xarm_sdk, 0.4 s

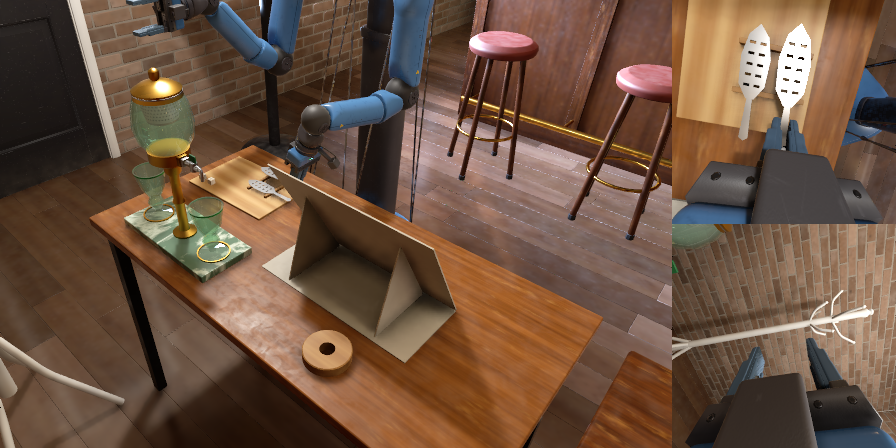R 620 -212 1209, 99 13 0, 0 0 100, 62. L 404 104 785, 3 -34 -94, -100 -8 0, 11. Base. Camera 1250 1024 1551, -60 -54 -59, -68 73 2
right.set_servo_cartesian([619.7, -212.1, 1208.8, 90.2, -0.2, 97.4])
right.set_gripper_position(559)
left.set_servo_cartesian([403.8, 104.2, 785.4, -180.0, -19.9, -85.7])
left.set_gripper_position(100)
base.move(0.0, 0.0, 0.0)

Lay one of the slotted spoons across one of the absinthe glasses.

right.set_servo_cartesian([619.5, -212.1, 1208.9, 90.2, -0.2, 97.4])
left.set_servo_cartesian([433.0, 113.9, 838.7, -180.3, -20.1, -73.5])
left.set_gripper_position(58)
base.move(0.0, -0.1, 0.0)
